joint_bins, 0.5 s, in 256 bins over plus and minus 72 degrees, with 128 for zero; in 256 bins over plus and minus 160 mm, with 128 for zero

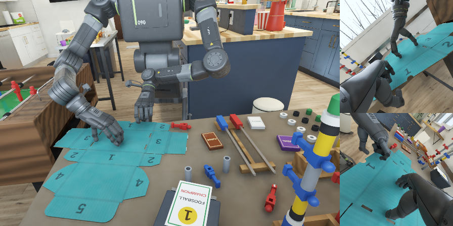R joints 41 27 -47 73 78 -70 -65, 478 -116 17, 1 1 -100, 3 100 1, 79, tips 15 -1 124, 21 94 125, 4 92 125, -12 95 122, -28 96 107. L joints 46 15 -108 105 -19 -94 105, 349 -24 3, 38 -1 -93, -92 4 -38, 28, tips 16 -17 106, 16 -77 108, 6 -43 74, -10 -40 66, -22 -39 60. Torso joints 331. Base. Camera 1056 201 450, -87 -12 -48, -11 99 -5

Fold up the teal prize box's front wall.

128 128 128 128 128 128 128 220 128 128 127 128 128 128 127 130 128 128 128 128 128 128 128 132 129 131 128 132 131 126 74 128 128 128 128 128 128 128 128 128 128 128 128 128 128 128 128 128 128 128
